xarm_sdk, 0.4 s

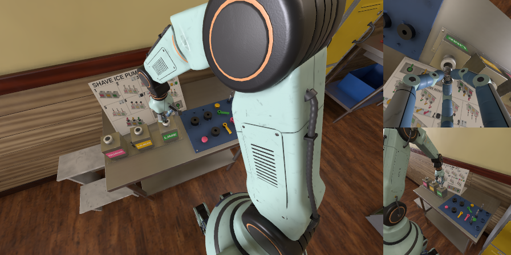R 466 150 177, 14 -1 -99, -1 100 -1, 14, tips 0 -15 146, 14 7 146, -13 7 146. Base. Head -21 57. Camera 38 185 703, 51 -20 -84, -36 -93 0
arm.set_servo_cartesian([465.7, 150.0, 176.9, -179.3, 8.3, -179.5])
arm.set_gripper_position(86)
arm.move_thumb(0.0, -14.9, 145.8)
arm.move_index(14.2, 7.3, 146.1)
arm.move_middle(-12.8, 7.5, 145.7)
base.move(0.0, 0.0, 0.0)
head.move(-21.2, 56.8)

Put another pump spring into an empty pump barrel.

arm.set_servo_cartesian([465.0, 150.5, 167.1, -179.6, 8.5, -179.6])
arm.set_gripper_position(0)
arm.move_thumb(0.0, 2.5, 136.4)
arm.move_index(-9.8, -3.7, 130.1)
arm.move_middle(7.5, -6.1, 131.6)
base.move(0.0, -0.1, 0.0)
